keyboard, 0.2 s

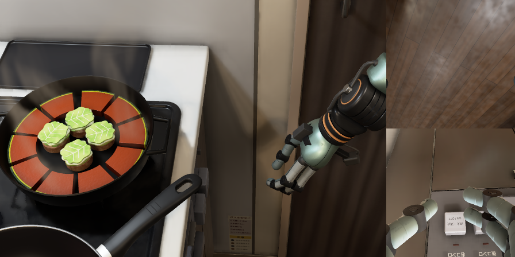R 97 910 679, -56 83 6, -10 0 -99, 26, tips 0 -22 146, 12 21 147, -12 21 147. L 388 1084 -15, -6 99 -12, 94 9 33, 126, tips 0 75 145, 12 -74 147, -12 -74 147. Base. Camera 1639, -5 75 66, 100 7 0

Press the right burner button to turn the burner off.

R> d15 r10 s1 z13 thumb 0 -4 0 index 0 4 0 middle 0 4 0
